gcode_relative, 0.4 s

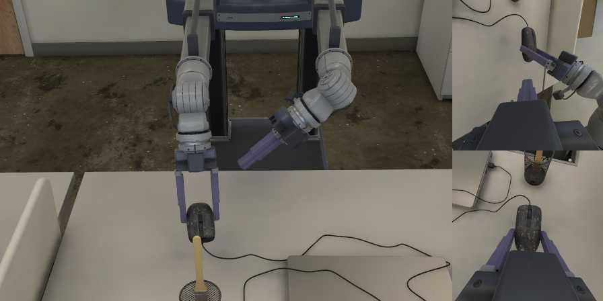R 956 -146 87, 44 5 -90, 12 -99 0, 54. L 868 -53 154, 18 -77 -62, 15 -60 79, 0. Camera 1906 -38 951, -80 -4 -59, -3 100 -3

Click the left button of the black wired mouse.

T1 G91 G1 X-0.4 Y-0.1 Z4.1 A0.0 B0.0 C0.0 S42.0
T2 G91 G1 X-0.3 Y-0.3 Z4.8
